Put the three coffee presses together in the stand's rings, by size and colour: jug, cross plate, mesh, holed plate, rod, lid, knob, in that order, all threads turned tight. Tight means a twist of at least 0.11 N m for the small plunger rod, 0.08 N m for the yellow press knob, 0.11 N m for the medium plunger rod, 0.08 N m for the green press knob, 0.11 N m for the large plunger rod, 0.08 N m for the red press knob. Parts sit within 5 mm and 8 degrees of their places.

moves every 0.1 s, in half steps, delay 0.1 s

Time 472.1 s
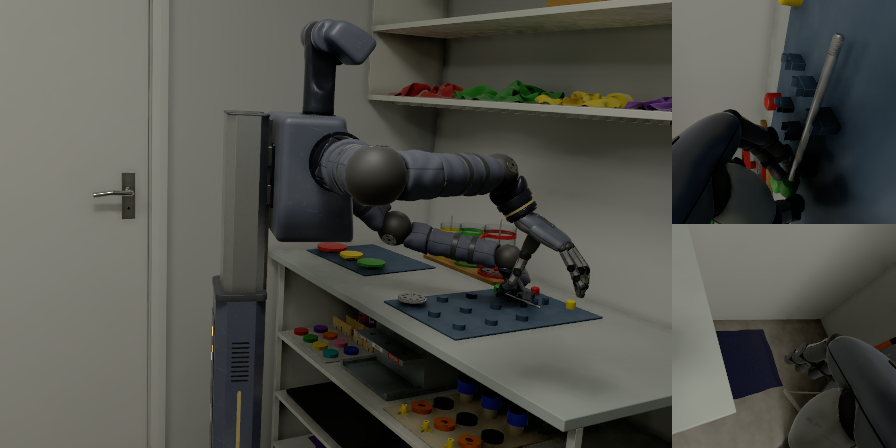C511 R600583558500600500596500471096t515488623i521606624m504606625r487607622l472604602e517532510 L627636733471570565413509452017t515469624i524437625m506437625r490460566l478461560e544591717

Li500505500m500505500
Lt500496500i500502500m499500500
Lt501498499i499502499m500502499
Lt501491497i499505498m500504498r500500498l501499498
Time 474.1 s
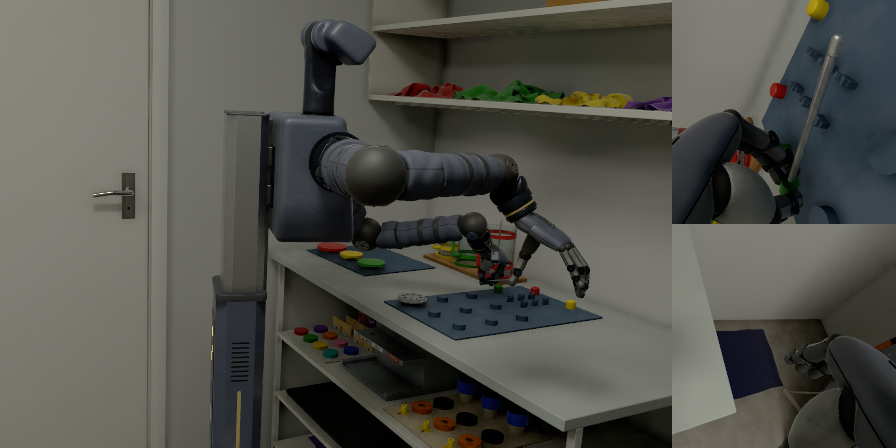C511 R600583558500600500596500471096t515488623i521606624m504606625r487607622l472604602e517532510 L611627729489591539407505463010t514466624i523441625m506440625r490457556l478458551e526599735

L408490487444522489500t501484494i499508497m500509496
L410490486444522489500
L411490488442522491500
L411492488441522495500
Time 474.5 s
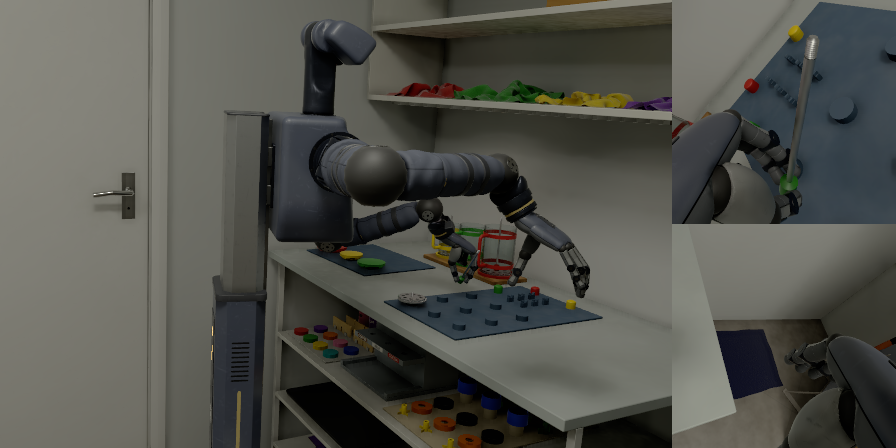C511 R600583558500600500596500471096t515488623i521606624m504606625r487607622l472604602e517532510 L592625724502600500403502477009t514466624i524442625m506440625r490457556l478458551e500604747

L413494488442522497500
L415494487442520497500
L421494488446518498500
L430494490452518499500
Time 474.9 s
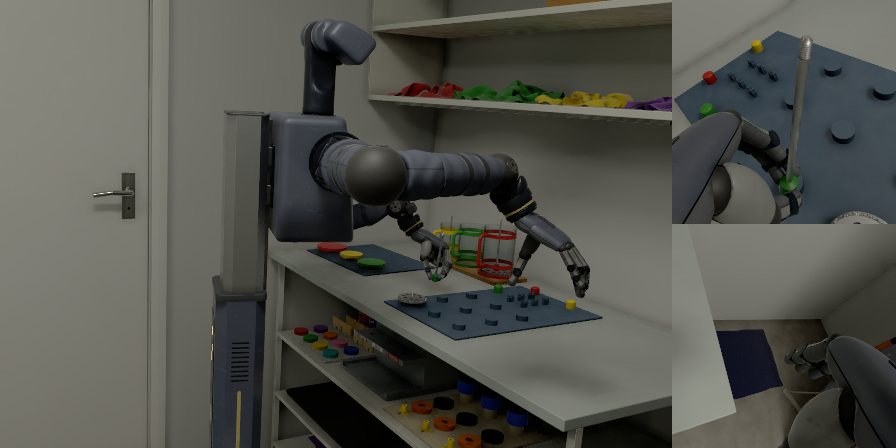C511 R600583558500600500596500471096t515488623i521606624m504606625r487607622l472604602e517532510 L573623720502591459400499493009t514465624i524442625m506440625r490457556l478458551e474600755

L447496492461514499500
L462498495471510499500
L479500497484506500500t501487496i499505499m499508497
L491500498t501489497i499504499m500507497
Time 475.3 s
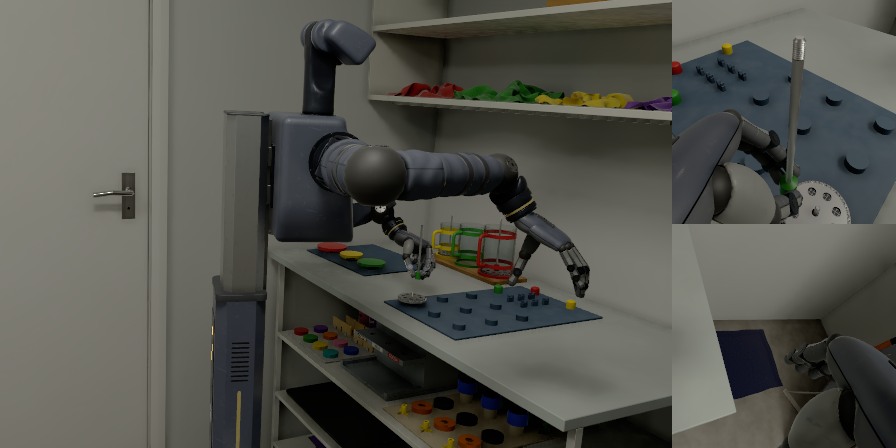C511 R600582558500600500596500471096t515488623i521606624m504606625r487607622l472604602e517532510 L562621717499578437400501503009t514465624i524443625m506440625r490457556l478458551e460596756

hold
L500500500
hold
L496506491
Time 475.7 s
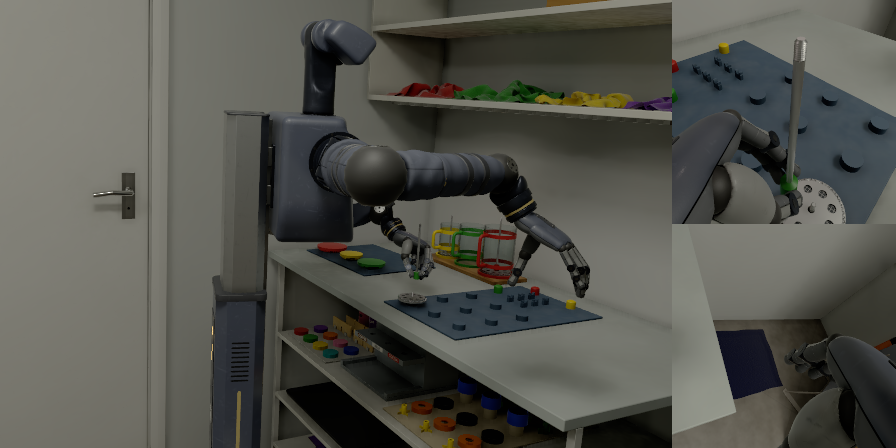C511 R600583558500600500596500471096t515488623i521606624m504606625r487607622l472604602e517532510 L561621717498577436400500503010t514466624i523442625m507440625r490457556l478458551e459596756

L490514476501500498500
L488518468503500495500
L488518468503500495500
L492520475503500497500
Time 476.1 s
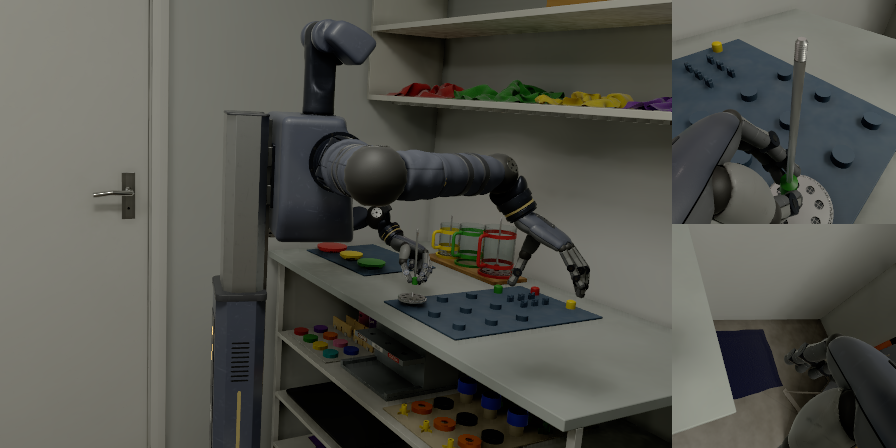C511 R600583558500600500596500471096t515488623i521606624m504606625r487607622l472604602e517532510 L560624712500578437400502503010t514466624i523442625m507440625r490457556l478458551e457597753

L495522487
L499516496
hold
hold
